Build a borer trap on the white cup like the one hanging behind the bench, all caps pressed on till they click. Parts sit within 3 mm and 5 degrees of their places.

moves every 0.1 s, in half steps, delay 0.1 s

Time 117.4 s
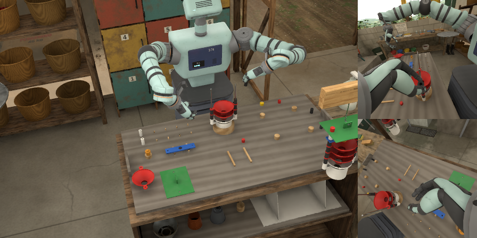C537 R491749596535548581536573442018t513524605i520554605m505555605e444704645 L554748648468580550585501552006t511477604i514453605m506462556e627745694

L410446480498506501500
L408460479500504502500
L404474478500502502500
L401486476
L405496476
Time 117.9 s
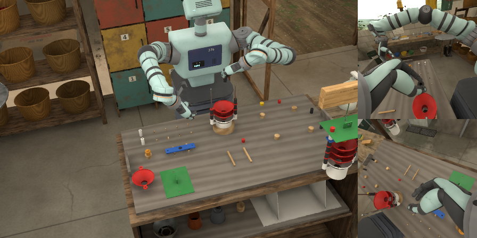C537 R491749596535548581536573442018t513524605i520554605m505555605e444704645 L529738641471580552588501548006t511477604i514453605m506462556e609736677

L428514484
L453528490498500501500
L480530497
L498522501
L503510503
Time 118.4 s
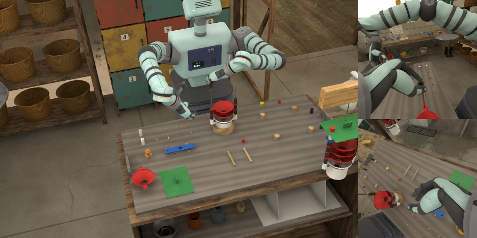C537 R490749596535548581536573442018t513524605i520554605m505555605e444704645 L514743637471581551588501548006t511477604i514453605m506462556e597738670

hold
hold
hold
hold
L501500502
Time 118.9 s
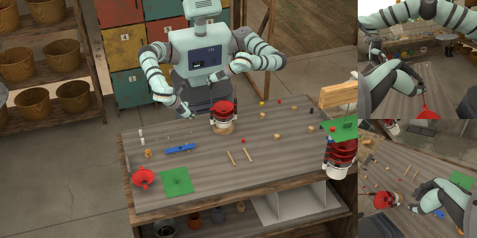C537 R490749596535548581536573442018t513524605i520554605m505555605e444704645 L514744637471581551588501548006t511477604i514453605m506462556e597739670

L505500503
hold
hold
hold
L500496502505500495500
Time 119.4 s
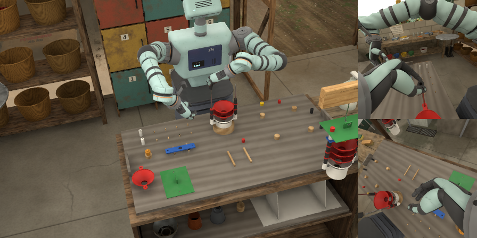C537 R491749596535548581536573442018t513524605i520554605m505555605e444704645 L514744637470581551588501548006t511477604i514453605m506462556e597739671

L500494502509500490500
L498494501511500488500
L497496503514500487500
L498498501514500485500
L498496501514500485500
